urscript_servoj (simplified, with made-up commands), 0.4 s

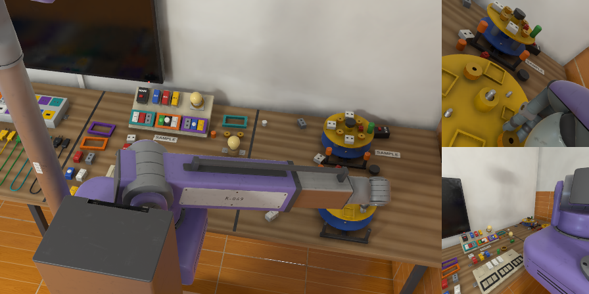R joints 70 75 129 36 -59 -72, 358 -563 102, -1 1 -100, 97 -23 -1, 16, tips 14 31 122, 25 62 123, 5 61 123, -8 29 64, -17 31 56. Torso joints 702. Base. Camera -623 -305 1312, 68 13 -72, 19 -98 0
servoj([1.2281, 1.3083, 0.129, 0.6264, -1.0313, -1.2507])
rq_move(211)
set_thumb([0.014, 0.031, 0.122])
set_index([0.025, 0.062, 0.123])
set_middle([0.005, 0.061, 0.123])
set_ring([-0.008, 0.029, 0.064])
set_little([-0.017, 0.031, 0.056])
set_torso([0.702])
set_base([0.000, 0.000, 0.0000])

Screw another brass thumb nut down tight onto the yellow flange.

servoj([1.0953, 1.2793, 0.074, 0.0125, -0.6403, -0.0137])
rq_move(252)
set_thumb([0.017, 0.044, 0.117])
set_index([0.023, 0.056, 0.122])
set_middle([0.006, 0.055, 0.120])
set_ring([-0.008, 0.029, 0.062])
set_little([-0.016, 0.031, 0.058])
set_base([0.000, 0.000, -0.0002])
